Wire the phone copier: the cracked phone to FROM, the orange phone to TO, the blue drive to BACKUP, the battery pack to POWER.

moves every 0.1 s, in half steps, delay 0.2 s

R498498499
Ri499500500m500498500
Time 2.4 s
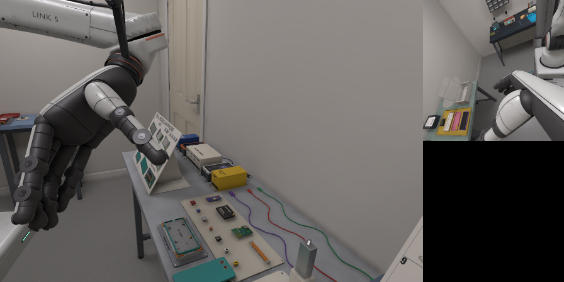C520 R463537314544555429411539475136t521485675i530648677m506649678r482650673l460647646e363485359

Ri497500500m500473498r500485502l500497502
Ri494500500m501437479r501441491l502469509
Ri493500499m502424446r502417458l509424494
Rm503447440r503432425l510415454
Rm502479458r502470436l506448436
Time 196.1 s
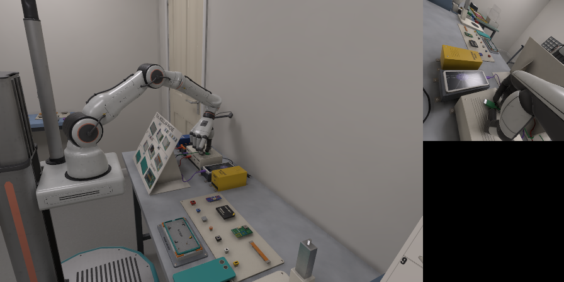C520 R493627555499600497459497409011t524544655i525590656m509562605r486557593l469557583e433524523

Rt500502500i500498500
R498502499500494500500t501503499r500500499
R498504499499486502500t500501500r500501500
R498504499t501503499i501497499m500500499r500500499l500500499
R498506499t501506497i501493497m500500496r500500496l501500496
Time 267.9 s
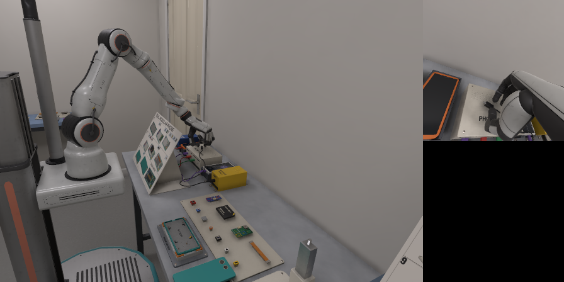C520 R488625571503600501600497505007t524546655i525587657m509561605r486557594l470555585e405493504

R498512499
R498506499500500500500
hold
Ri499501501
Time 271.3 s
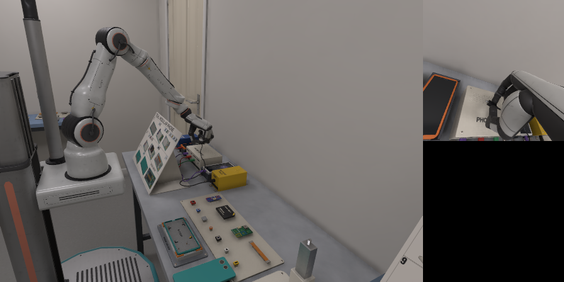C520 R488621571503600501600497504000t525552653i526580655m509564589r486561580l469560572e403492502

R484504462505532507500
R484504459505534507500
R482504458503534505500
R481504460502536507500
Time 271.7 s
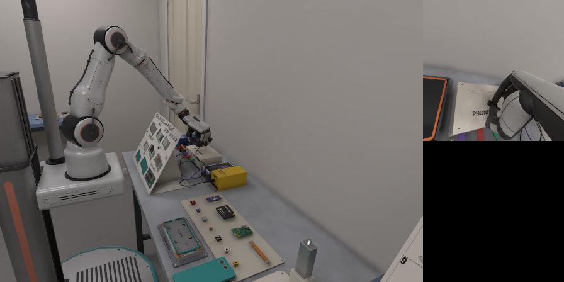C520 R485622564500600504598501482000t525552653i526580655m509564589r486561580l469560572e402491501

R480502461502536507500
R480502461501534506500
R478502460501534506500
R478502463501534506500
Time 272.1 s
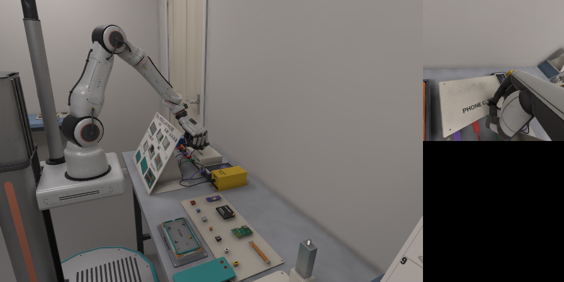C520 R481623556497600507591505460000t525552653i526580655m509564589r486561580l469560572e401490500

R480502464501534506500
R481506462501534506500
R484512465501534506500
R487518467501536506500
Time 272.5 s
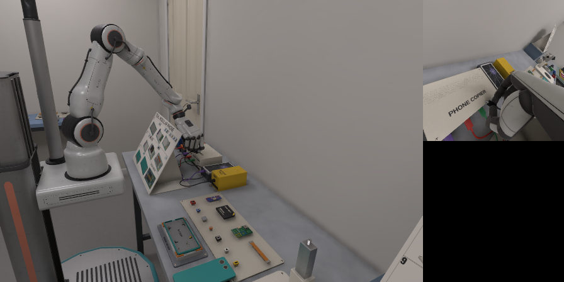C520 R476624548496599510575510435000t525552653i526580655m509564589r486561580l469560572e400490499

R491520470498536506500
R495524473498534506500
R502528478499532504500
R505528481499528504500
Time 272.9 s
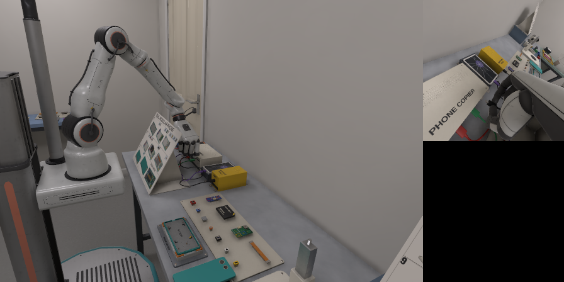C520 R474628541495599511555512417000t525552653i526580655m509564589r486561580l469560572e403491500

R505526487499520504500
R505530494
R507532498500502500500
R503518500
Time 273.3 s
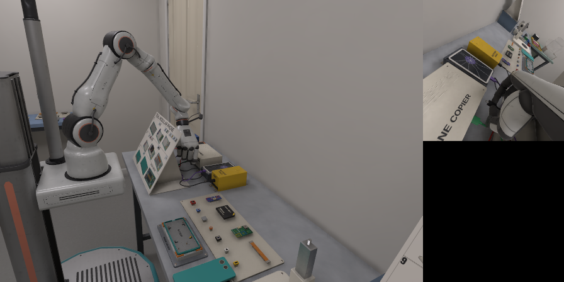C520 R475634538494599512538513408000t525552653i526580655m509564589r486561580l469560572e409495504

R501504498
hold
hold
R502498501500502500500
R503498502503502500500
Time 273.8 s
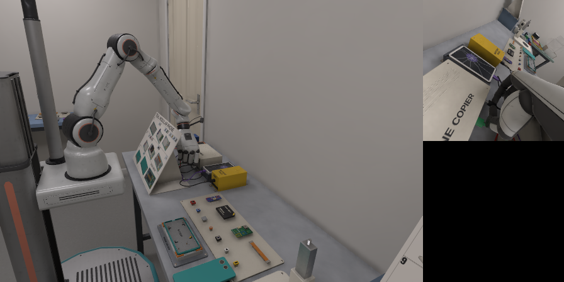C520 R476638538494599512538513408000t525552653i526580655m509564589r486561580l469560572e412497507

R504498501503502500500
R504498501
R506498502
R506498502
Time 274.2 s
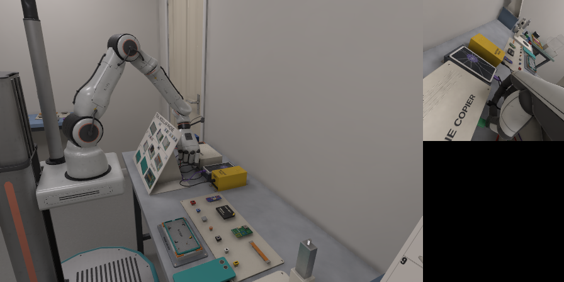C520 R476638539495599513536514408000t525552653i526580655m509564589r486561580l469560572e412497507

R507498501
R506498502
R504498501
hold
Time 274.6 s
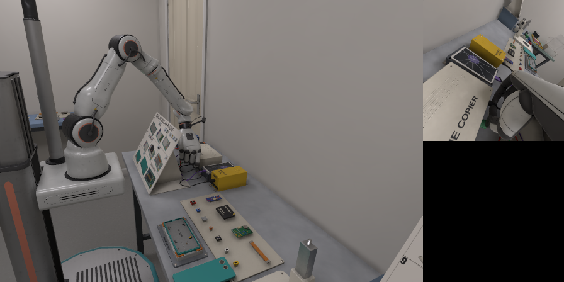C520 R478638539494599513536514408000t525552653i526580656m509564589r486561580l469560572e413498507

hold
hold
hold
Rt503512495i503487493m500500501
Rt504520491i504481489
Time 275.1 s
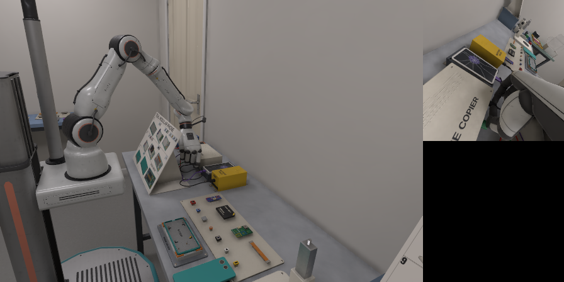C520 R478638540495599513536514408000t524552653i526580656m509564589r486561580l469560572e413498507

Rt504521490i504479488
hold
R502498501500502500500t504522489i505478487
R503498502500504500500
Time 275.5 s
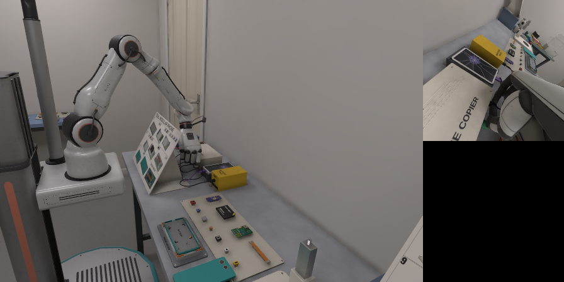C520 R478638540495599513536514408000t524552654i526580656m509564589r486561580l469560572e413498507

R506500502500504500500
R508498503500504500500
R509498505500506500500
R509498507500506500500
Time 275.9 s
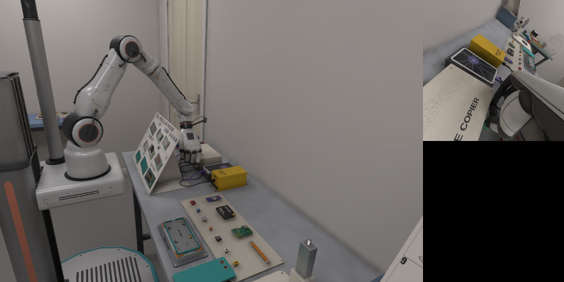C520 R479638540495599513534514407000t524553654i526580657m509564589r486561580l469560572e414498508

R509498507500504500500
R511496506500504500500
R512498507
R514498508
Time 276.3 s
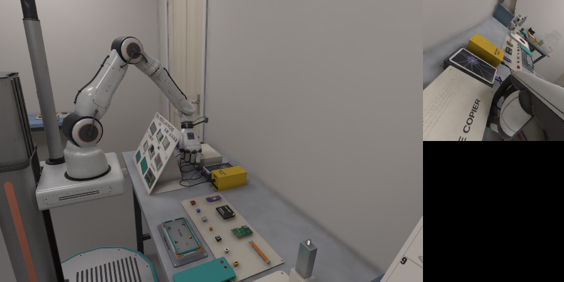C520 R479638540495599512529513405000t523553654i526581657m509564589r486561580l469560572e415499509

R512498507
R515496507
R515498504t505521489i505477486
R516498505501500498500
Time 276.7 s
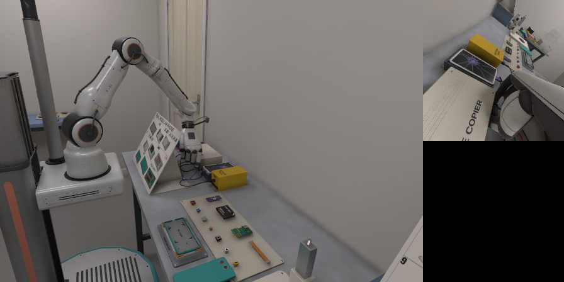C520 R480638541495599512528513405000t522554653i526580657m509564589r486561580l469560572e415500509

R516496505
hold
hold
R508496503
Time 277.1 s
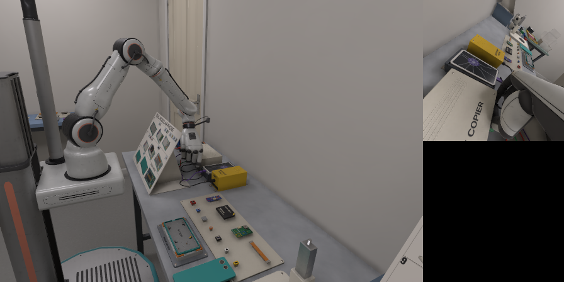C520 R481638541496599513527513405000t521555653i526580657m509564589r486561580l469560572e416500509

Rt505516492i504482490
R506496502t501505498i501493497
R502494501500498500500t500499500i500500501
R494484498497494498500t500499500i500501500
R484472495491490495500t500498499i500501499
R468470485488490493500t500498499i500501498
R459474481488490493500t501494500i500505499m500499502r500499502l500499502
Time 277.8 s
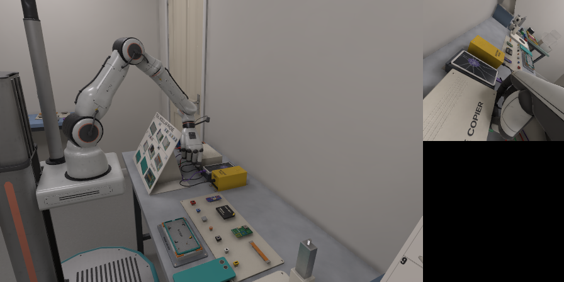C520 R481637541497599512529512405000t521553654i525583659m509564589r486561580l469560572e415500509

R460482479489490494500t502495501m500499508r500496505l500500504
R470486484491492495500t503496501m500497511r500497509l500498505
R485492490t502498501m499498510r500500506l501497508
Rm499500507r500500504l501498505
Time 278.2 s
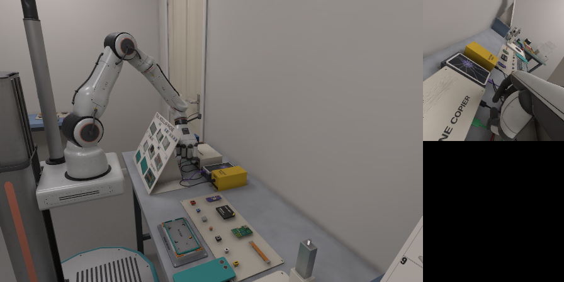C520 R474632537501600503537503407006t522548653i525587657m509563593r486559582l468559574e408495507

Rt501499501m500500503r500499504
Rm500501503r500498504l501500502
R501494498t501497500i499502500m500500502r500500503
R512476504t500492500i499507500r500501502l501500502
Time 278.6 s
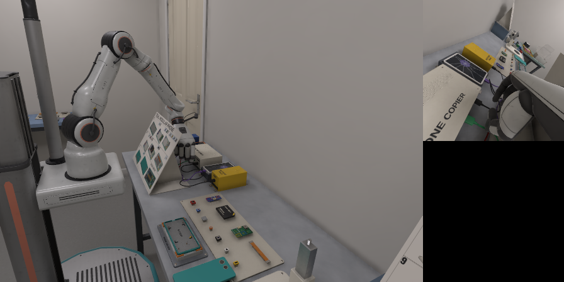C520 R472631536502600501539501408008t524546654i525588657m509562603r486557590l469557581e407495506

R527452511t499487500i498512500l500499502
R540432516t498488502i498511501r500500501
R545418517501498498500t499493502
R537410511502498494500l501500500
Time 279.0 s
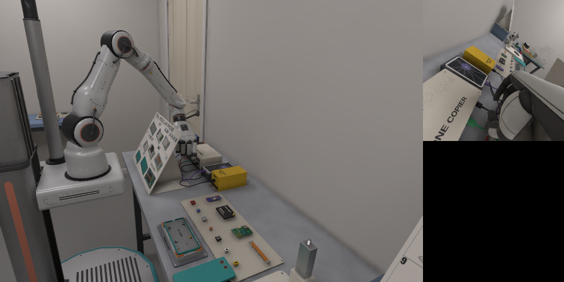C520 R475626538502600501539501408019t524538655i524595657m509562605r486557593l470556584e406494505

R528404504503496490500
R517402498507494485500
R511400493509492482500
R501404488509492479500
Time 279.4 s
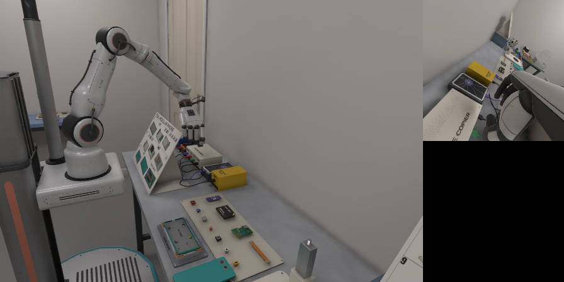C520 R483607541505600503540501409029t523531657i523602658m509562605r486557594l470556584e403491500

R495410486510492477500
R494426488510492480500
R496446489507494485500
R499474494
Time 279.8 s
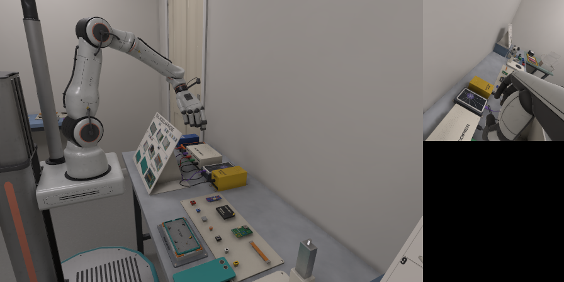C520 R485586539520597512546501411029t523531657i523602658m509562605r486557594l470556584e391485487

hold
R501500498
hold
hold
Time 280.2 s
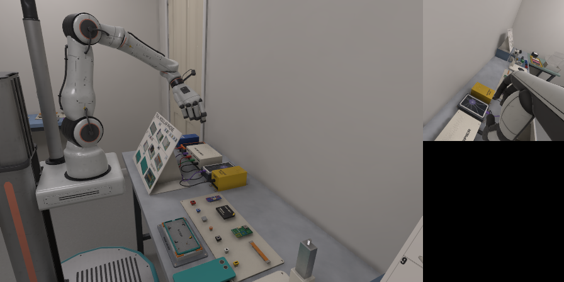C520 R485578538526595515549501413029t523531657i523602658m509562605r486557594l470556584e386484481

hold
hold
hold
hold
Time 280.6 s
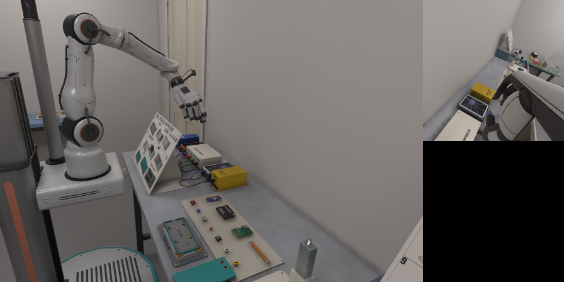C520 R485578538526595515549500413029t523531657i523602658m509562605r486557594l470556584e386484481

hold
hold
hold
hold
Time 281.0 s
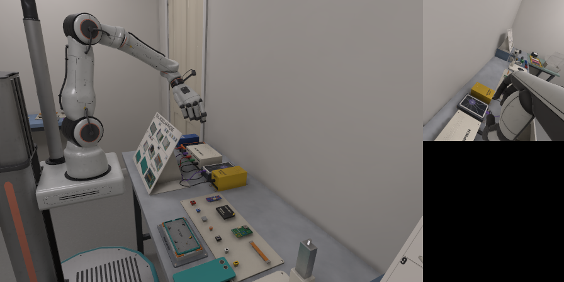C520 R485578538526595515549500413029t523531657i523602658m509562605r486557594l470556584e386484481

done
